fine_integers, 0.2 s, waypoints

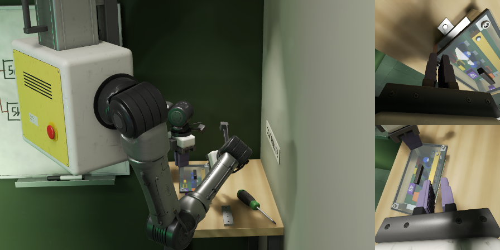R 492 43 112, 23 79 -56, 96 -28 1, 15. L 482 213 66, 0 0 -100, -7 -100 0, 8. Base. Camera -624 -1296 884, 56 75 -34, 80 -61 -2
49164,4345,11216,-18978,-14267,-10056,1534,48175,21309,6626,-31390,1059,-49,764,0,0,0

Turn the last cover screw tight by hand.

49112,4307,11124,-19000,-14280,-10046,1459,47998,21249,6642,-30899,5632,-53,0,-14,0,2
